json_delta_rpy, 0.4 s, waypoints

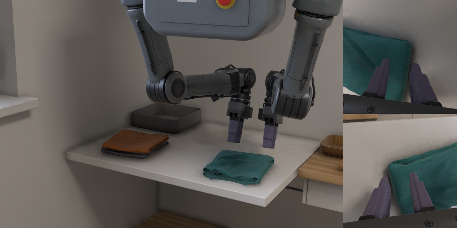R 393 -52 67, -30 0 -95, -95 -1 30, 33. L 388 67 69, -31 0 -95, 95 0 -31, 35. Base. Camera -1229 -469 603, 87 42 -26, 43 -90 1

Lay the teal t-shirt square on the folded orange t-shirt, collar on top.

{"right": {"position": {"x": -2.8, "y": 2.1, "z": -46.1}}, "left": {"position": {"x": -3.6, "y": 4.1, "z": -46.2}}, "base": {"forward": 0.1, "left": -0.1, "turn_left": 0.0}}
